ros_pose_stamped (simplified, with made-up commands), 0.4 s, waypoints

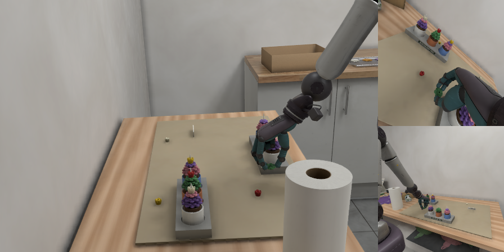R 490 127 66, 0 -1 -100, 100 6 0, 20, tips 15 30 124, 23 65 125, 6 65 125, -10 41 58, -21 41 52. Base. Camera 623 1150 575, 8 -93 -36, -100 -6 -5
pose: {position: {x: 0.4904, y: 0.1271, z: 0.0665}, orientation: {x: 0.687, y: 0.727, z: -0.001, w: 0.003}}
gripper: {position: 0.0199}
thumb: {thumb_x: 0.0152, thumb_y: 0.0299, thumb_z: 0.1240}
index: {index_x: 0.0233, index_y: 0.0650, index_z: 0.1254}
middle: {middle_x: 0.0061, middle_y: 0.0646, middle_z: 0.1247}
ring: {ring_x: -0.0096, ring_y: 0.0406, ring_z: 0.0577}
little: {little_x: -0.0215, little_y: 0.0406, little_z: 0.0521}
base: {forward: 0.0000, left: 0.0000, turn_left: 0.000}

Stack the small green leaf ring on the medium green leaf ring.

pose: {position: {x: 0.4857, y: 0.0614, z: 0.1499}, orientation: {x: 0.725, y: 0.688, z: 0.002, w: 0.001}}
gripper: {position: 0.0053}
thumb: {thumb_x: 0.0159, thumb_y: 0.0400, thumb_z: 0.1214}
index: {index_x: 0.0225, index_y: 0.0603, index_z: 0.1242}
middle: {middle_x: 0.0060, middle_y: 0.0602, middle_z: 0.1230}
ring: {ring_x: -0.0101, ring_y: 0.0418, ring_z: 0.0565}
little: {little_x: -0.0211, little_y: 0.0406, little_z: 0.0519}
base: {forward: -0.0002, left: 0.0000, turn_left: 0.000}
